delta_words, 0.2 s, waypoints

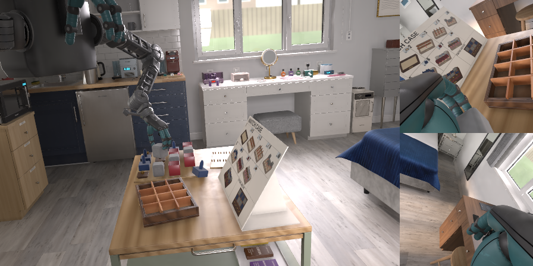R -192 -17 625, 0 100 0, 91 0 -41, 96, tips 15 -12 123, 21 106 124, 4 106 125, -13 107 122. L -206 435 1358, 4 100 -4, -82 5 57, 52, tips 15 -14 124, 24 -80 126, 6 -80 125, -10 -42 56. Base. Camera 590, -2 28 96, 100 7 0

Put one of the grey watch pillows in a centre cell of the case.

R right 0 tipaway 0t500500500 L right 9 near 60 cw 7 close 15t501488498i500507500m499506499r500501500 B500500500
